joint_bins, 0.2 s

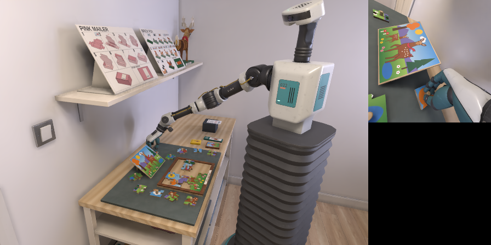R joints -4 58 51 88 -34 -35, 300 -701 37, 0 0 -100, 97 -26 0, 4, tips 15 37 124, 24 54 125, 6 57 125, -10 40 63, -21 39 57. Torso joints 431. Base. Camera 1018 426 742, -61 -71 -36, -76 65 1

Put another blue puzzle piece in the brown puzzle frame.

110 137 146 130 135 145 0 128 128 128 128 128 128 128 128 128 127 129 127 129 129 127 128 128 128 128
